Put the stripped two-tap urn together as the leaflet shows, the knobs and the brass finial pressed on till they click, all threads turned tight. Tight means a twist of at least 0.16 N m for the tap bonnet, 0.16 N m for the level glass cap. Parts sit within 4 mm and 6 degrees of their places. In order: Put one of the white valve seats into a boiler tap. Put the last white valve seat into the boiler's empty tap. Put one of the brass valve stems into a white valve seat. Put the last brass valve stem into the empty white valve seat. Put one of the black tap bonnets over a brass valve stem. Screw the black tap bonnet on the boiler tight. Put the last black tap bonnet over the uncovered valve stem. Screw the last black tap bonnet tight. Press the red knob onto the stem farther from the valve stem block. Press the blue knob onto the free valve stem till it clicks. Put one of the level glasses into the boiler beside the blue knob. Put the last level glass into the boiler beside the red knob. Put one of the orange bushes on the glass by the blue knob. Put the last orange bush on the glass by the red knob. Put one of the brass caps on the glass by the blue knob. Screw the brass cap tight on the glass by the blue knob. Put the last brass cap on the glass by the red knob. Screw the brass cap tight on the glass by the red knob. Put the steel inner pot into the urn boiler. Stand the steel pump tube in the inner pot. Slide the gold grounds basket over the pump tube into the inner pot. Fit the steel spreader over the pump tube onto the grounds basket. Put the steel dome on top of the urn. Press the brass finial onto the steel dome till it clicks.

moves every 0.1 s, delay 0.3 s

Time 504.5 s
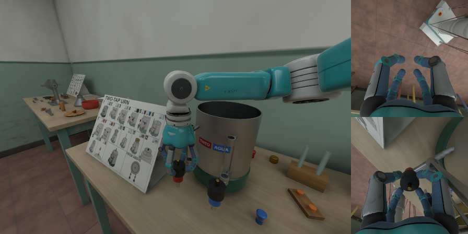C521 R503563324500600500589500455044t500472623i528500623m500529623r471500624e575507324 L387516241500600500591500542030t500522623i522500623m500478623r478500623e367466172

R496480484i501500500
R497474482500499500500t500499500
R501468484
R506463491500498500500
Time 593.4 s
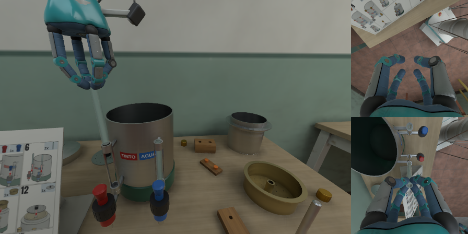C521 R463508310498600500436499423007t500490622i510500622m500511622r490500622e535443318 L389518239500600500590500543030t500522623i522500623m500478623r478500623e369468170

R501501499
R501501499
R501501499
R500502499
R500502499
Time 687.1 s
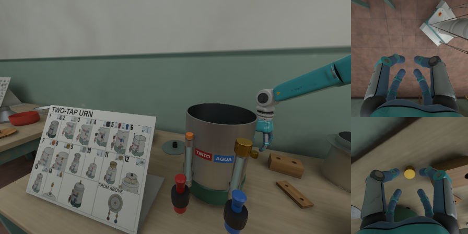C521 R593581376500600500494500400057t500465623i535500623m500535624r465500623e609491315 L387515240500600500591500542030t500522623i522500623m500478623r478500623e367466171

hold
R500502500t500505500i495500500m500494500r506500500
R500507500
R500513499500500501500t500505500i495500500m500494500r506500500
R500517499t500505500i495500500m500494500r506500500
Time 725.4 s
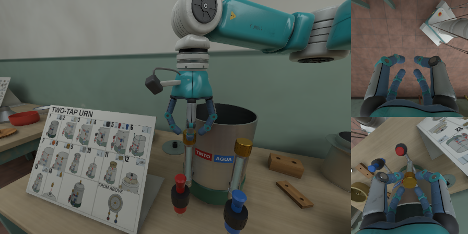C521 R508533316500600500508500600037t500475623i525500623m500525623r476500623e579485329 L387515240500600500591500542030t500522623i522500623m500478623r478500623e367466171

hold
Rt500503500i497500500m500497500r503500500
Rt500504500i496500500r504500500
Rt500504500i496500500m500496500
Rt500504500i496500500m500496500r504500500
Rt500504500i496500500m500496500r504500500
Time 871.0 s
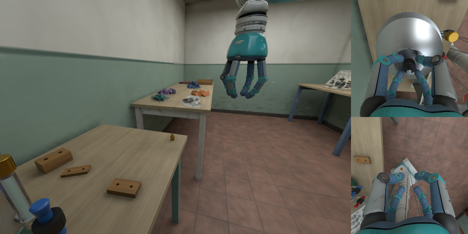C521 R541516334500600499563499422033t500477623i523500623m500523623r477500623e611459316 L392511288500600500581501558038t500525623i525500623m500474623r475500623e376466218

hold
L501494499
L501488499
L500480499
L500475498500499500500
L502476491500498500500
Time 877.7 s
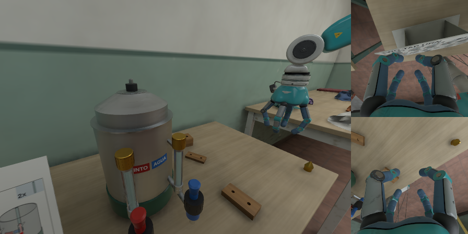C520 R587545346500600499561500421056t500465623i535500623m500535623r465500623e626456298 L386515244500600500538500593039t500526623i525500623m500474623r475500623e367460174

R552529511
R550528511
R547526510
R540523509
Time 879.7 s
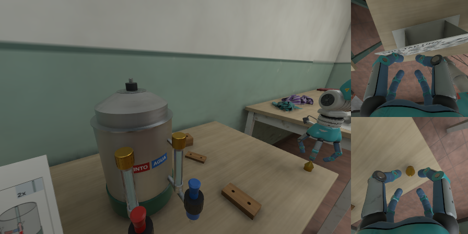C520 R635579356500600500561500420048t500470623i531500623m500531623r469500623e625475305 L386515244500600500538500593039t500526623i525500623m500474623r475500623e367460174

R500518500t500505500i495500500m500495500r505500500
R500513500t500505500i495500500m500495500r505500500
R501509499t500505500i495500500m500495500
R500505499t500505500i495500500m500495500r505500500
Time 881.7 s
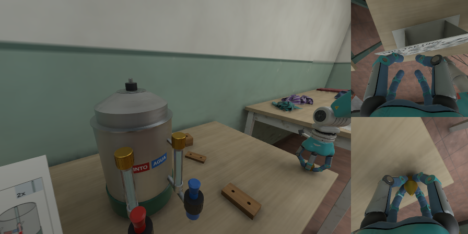C520 R635591356500600500561500420017t500486622i517500623m500517623r486500622e622486308 L386515244500600500538500593039t500526623i525500623m500474623r475500623e367460174

R467473496t500525483i463501471m500462470r532501475
R457468495t500527480i460501466m500460465r535501471
R451465494i460501466r534501471
R449464494i460501466r534501472
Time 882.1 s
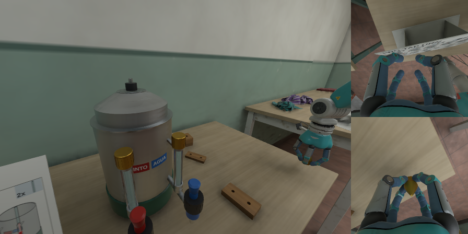C520 R627583356500600500561500420017t500487622i517500623m500517623r486500622e623478307 L386515244500600500538500593039t500526623i525500623m500474623r475500623e367460174

R448465493499500500500i460501465r534501472
R447465493
R447465493500499500500i460501465r533501472
R446465493500499500500i460501466r533501473
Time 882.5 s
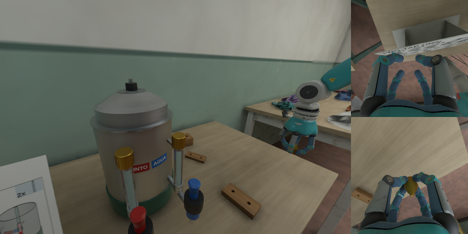C520 R606569354500600500561500421016t500487622i517500623m500517623r487500621e624466305 L386515244500600500538500593039t500526623i525500623m500474623r475500623e367460174

R446466493i460501466r533501473
R447467493i460501466r533502473
R447467493499499500500i460501465r533502473
R447466492i460502465r533502473e482498518
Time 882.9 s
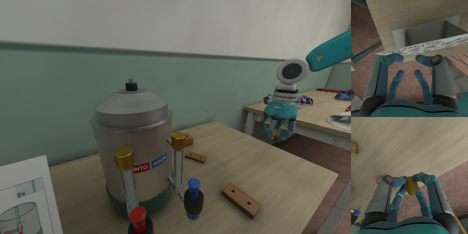C520 R579552351500600500561500421016t500487622i517500623m500517623r487500621e622461306 L386515244500600500538500593039t500526623i525500623m500474623r475500623e367460174

R446466492500499500500i460502465m501460465r533502473e477498521
R446467492i460502465m501460465r533502473e472499523
R447468492i460502465m501460465r533502474
R446467492500499500500i460502465m501460465r533502474
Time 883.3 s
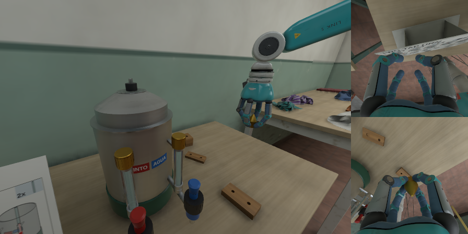C520 R558540348500600500562500422016t500487622i517500623m500517623r487500621e617461311 L386515244500600500538500593039t500526623i525500623m500474623r475500623e367460174

R446468492i460502465m501460465r533502474
R446468492i460502465m501460465r533502474
R446468491i460502465m501460465r533503474
R446468491500499500500i460502465m501460465r533503474
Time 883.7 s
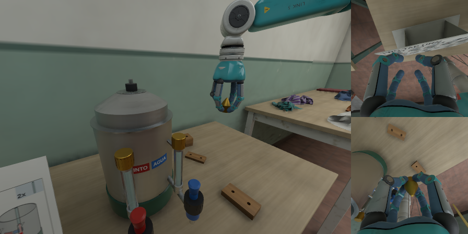C520 R531524345501600500563500422016t500487622i517500623m500517623r487500621e599461324 L386515244500600500538500593039t500526623i525500623m500474623r475500623e367460174

R446469491i460502465m501460465r532503474
R445469491i460502465m501460465r532503475e446488507
R446470491i460503465m501460465r532503475e446486502
R450473491i460503465m501460465r532503475e450488498
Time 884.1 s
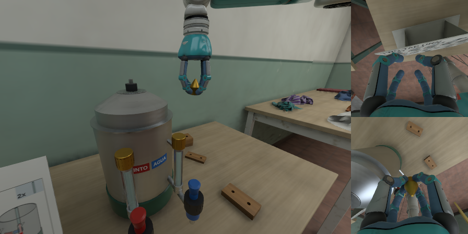C520 R510512342501600500563500423016t500487622i517500623m500517623r487500621e583459330 L386515244500600500538500593039t500526623i525500623m500474623r475500623e367460174

R455477492i460503464m501460465r532503475
R462482493i460503464m501460465r532503475 L501498499
R469487494i460503464m501460465r532503475
R477494495i460503465m501460465r532503475
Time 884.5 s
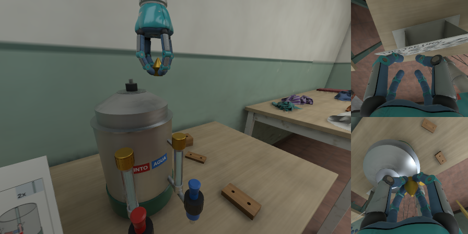C520 R486500339501600500563499423016t500487622i517500623m500517623r487500621e560454331 L386515244500600500538500593039t500526623i525500623m500474623r475500623e367460174

R484500497t500526481i460503464m501460464r532503475
R492504498i460503464m501460464r532503475
R498506499i460503465m501460465r532504476
R501504499i460503465m501460465r532504476
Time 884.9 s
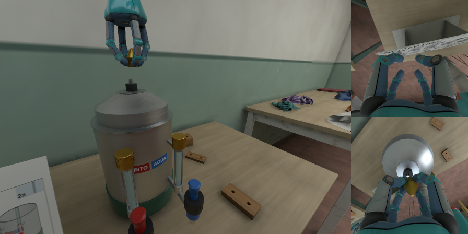C520 R473497337501600500564499423016t500487622i517500623m500517623r487500621e545452329 L386515244500600500538500593039t500526623i525500623m500474623r475500623e367460174

Ri460503464m501460465r532504476
Ri459503464m501460465r532504476
Ri460503464m501460465r532504476
Ri460503464m501460464r532504476
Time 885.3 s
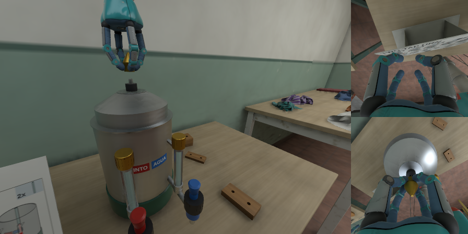C520 R472499337500600500563500423016t500487622i517500623m500517623r487500622e543453329 L386515244500600500538500593039t500526623i525500623m500474623r475500623e367460174

Ri460503464m501460464r531504476
Ri460503464m501460464r531504476
Ri460503464m501460464r531504476
Ri460503464m501460464r531504476
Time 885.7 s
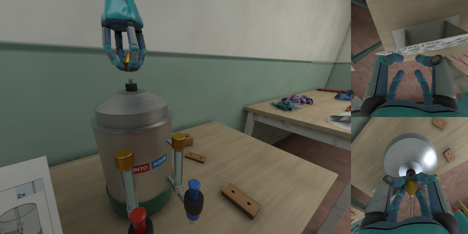C520 R472499337500600500563500423016t500487622i517500623m500517623r487500622e543453329 L386515244500600500538500593039t500526623i525500623m500474623r475500623e367460174

R500500499499499499500t501525482i460503464m501460464r531504477
R500503498499499498500i460503464m501460464r531504477
R501504497499500498500i460503464m501460464r531504477
R501504497499501498500i460504464m501460464r531504477
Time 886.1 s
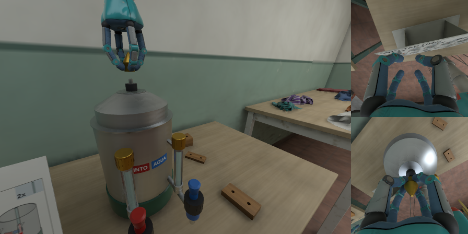C520 R472499337501600500564500423016t500487622i517500623m500517623r487500622e543453329 L386515244500600500538500593039t500526623i525500623m500474623r475500623e367460174

R501504498i460504464m501460464r531504477
R500504499500500499500i460504464m501460464r531505477
R500503499i460504464m501460464r531505477
R500502499i460504464m502460464r531505477
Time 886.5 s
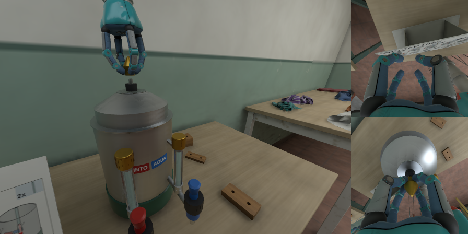C520 R472501336504600498564496423016t500487622i517500623m500517623r487500622e542454328 L386515244500600500538500593039t500526623i525500623m500474623r475500623e367460174

R501502499i460504464m502460464r531505478
R501502499i460504464m502460464r531505478
R501502499i460504464m502460464r531505478
R500502499i460504464m502460464r531505477
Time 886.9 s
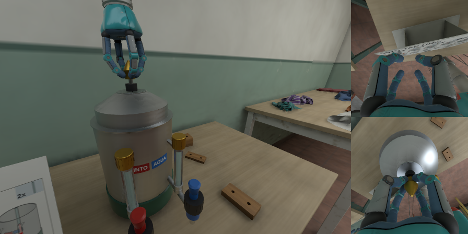C520 R472503336504600498564496423016t500487622i517500623m500517623r487500622e541455329 L386515244500600500538500593039t500526623i525500623m500474623r475500623e367460174

R500501499i460504464m502460464r531505477
R501501499i460504464m502460464r531505478
R501502499i460504464m502460464r530505478
R501502500i460504464m502460464r530505478
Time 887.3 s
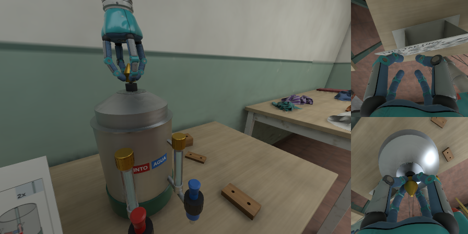C520 R472505336504600498564496423016t500487622i517500623m500517623r487500622e541456329 L386515244500600500538500593039t500526623i525500623m500474623r475500623e367460174

R501498499i460504464m502460464r530505478
Ri460504464m502460464r530505478
Rt501525483i460504464m502460464r530505478
R500499499i460504464m502460464r530506478
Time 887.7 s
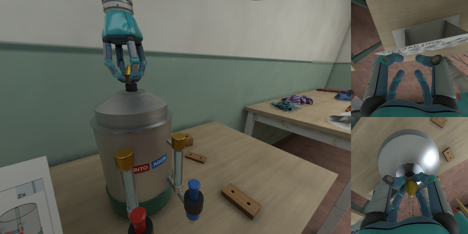C520 R472506336504600498564496423016t500487622i517500623m500517623r487500622e541456329 L386515244500600500538500593039t500526623i525500623m500474623r475500623e367460174

Ri460504464m502460463r530506478
Ri460504464m502460463r530506478
Ri460504464m502460463r530506478
R500502500i460504464m502460464r530506479
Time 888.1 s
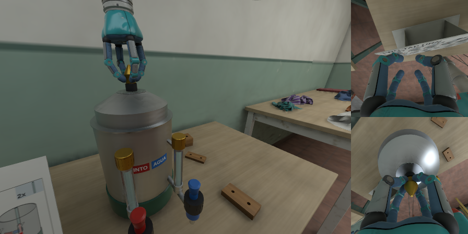C520 R472506336504600498564496423016t500487622i517500623m500517623r487500622e541456329 L386515244500600500538500593039t500526623i525500623m500474623r475500623e367460174

R500504500t501524483i460504464m502460464r530506479
R501506499t501524483i460504464m502460464r530506479
Rt501524483i460505464m502460463r530506479
R501507500t501524483i460505464m502460463r529506479
Ri460505463m502460463r529506479
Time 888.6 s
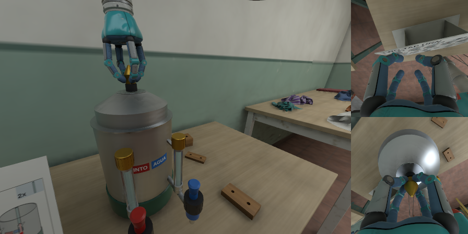C520 R472506336504600499564496423016t500487622i517500622m500517623r487500622e541456329 L386515244500600500538500593039t500526623i525500623m500474623r475500623e367460174

R501508500t501523484i460505464m502460464r529506480
Rt501523484i460505464m502459464r529506480
Rt501523484i460505464m502459463r528507480
Rt501523484i460505464m502459463r528507480
Rt501523484i460505464m502459463r528507480
Rt501523485i460505464m502459463r528507480
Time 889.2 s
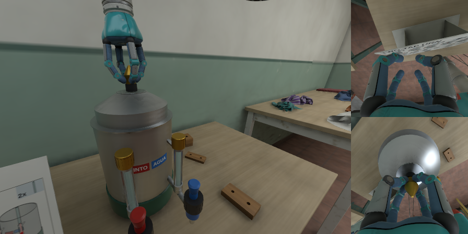C520 R472506336504600499564497423016t500488621i517500622m500517623r488500622e541457329 L386515244500600500538500593039t500526623i525500623m500474623r475500623e367460174

R500499500500500500500t501522485i460505464m502459463r528507480
Rt501522485i460505464m502459463r528507480
Rt501522485i460505464m502459463r528507480
Rt501522485i460505464m502459463r528507481
R500498499t501522485i460505464m502459463r528507481
Rt501522485i460505464m502459463r528507481
Rt501522485i460505463m502459463r528507480
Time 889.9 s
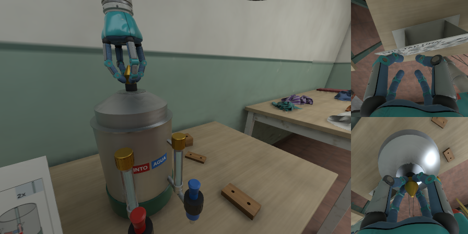C520 R472506336504600499564496423016t500488621i517500622m500517623r488500622e541456329 L386515244500600500538500593039t500526623i525500623m500474623r475500623e367460174

Rt501522485i460505463m502459462r528508480
Rt501520487i461503466m502462467r527504482
R501499499t500510495i480502489m501479489r513503494
Rt500499500i500500501m500500501r500500501
Rt500498500i501500500m500501500r499500500
Rt500498499i502500499m500502499r498500499
Rt500497499i503500499m500503499r497500499
Rt500493501i505500500m500505500r492500500
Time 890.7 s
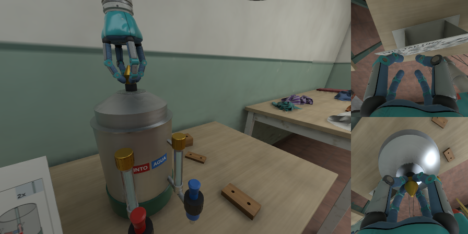C520 R472506336504600499564497423018t500487622i518500623m500518624r487500623e541456329 L386515244500600500538500593039t500526623i525500623m500474623r475500623e367460174

Rt500493501i506500500m500505500r491500500
Rt500495501i502500500m500502500r494500501
Rt500497501
hold
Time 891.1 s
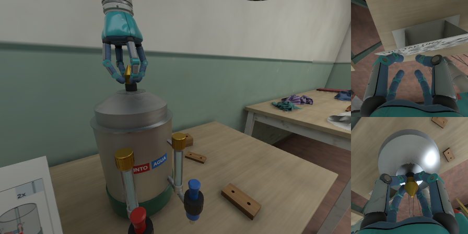C520 R472506336504600499564496423026t500482622i521500623m500522623r483500622e541456329 L386515244500600500538500593039t500526623i525500623m500474623r475500623e367460174

hold
hold
R501496499
R501485499
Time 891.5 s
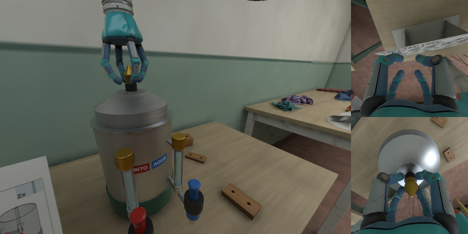C520 R472506336504600499564496423034t500477623i524500623m500524623r477500623e541456329 L386515244500600500538500593039t500526623i525500623m500474623r475500623e367460174

R501474499
R503472499
R506477499
R517482499
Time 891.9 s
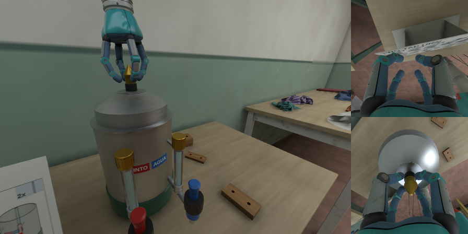C520 R472504336504600499564496423034t500476623i524500623m500524623r476500623e541455329 L386515244500600500538500593039t500526623i525500623m500474623r475500623e367460174

R530487498500499500500
R544493497500499501500
R554497497500498502500
R558501498500498502500
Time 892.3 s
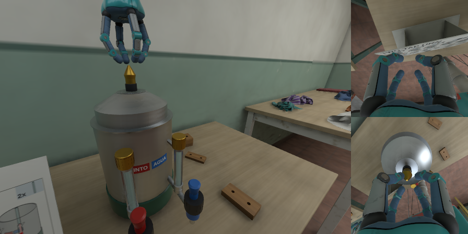C520 R475494336504600499564497423034t500476623i524500623m500524623r476500623e545450328 L386515244500600500538500593039t500526623i525500623m500474623r475500623e367460174

R557505498500498501500
R550507499500498501500
R543508499
R534507499
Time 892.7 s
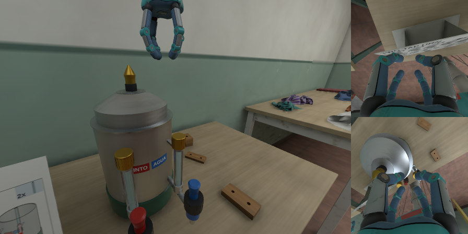C520 R498493335501600499566499425034t500476623i524500623m500524623r476500623e568450330 L386515244500600500538500593039t500526623i525500623m500474623r475500623e367460174

R526506500500500500500
R517504500
R511502500
hold
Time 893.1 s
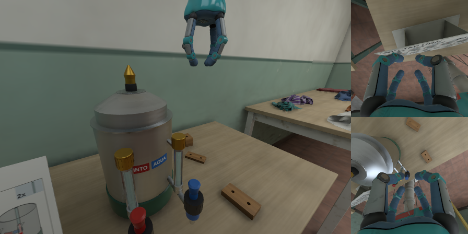C520 R517497334500600500567500426034t500476623i524500623m500524623r476500623e588452327 L386515244500600500538500593039t500526623i525500623m500474623r475500623e367460174

hold
R500499499
hold
hold
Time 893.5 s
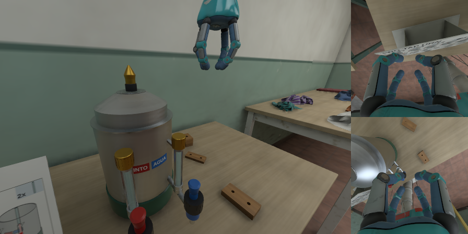C520 R522498334500600500567500426034t500476623i524500623m500524623r476500623e593452325 L386515244500600500538500593039t500526623i525500623m500474623r475500623e367460174

hold
hold
hold
hold
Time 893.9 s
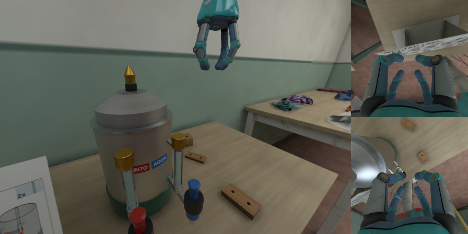C520 R522498334500600500567500426034t500476623i524500623m500524623r476500623e593452325 L386515244500600500538500593039t500526623i525500623m500474623r475500623e367460174

hold
hold
hold
hold
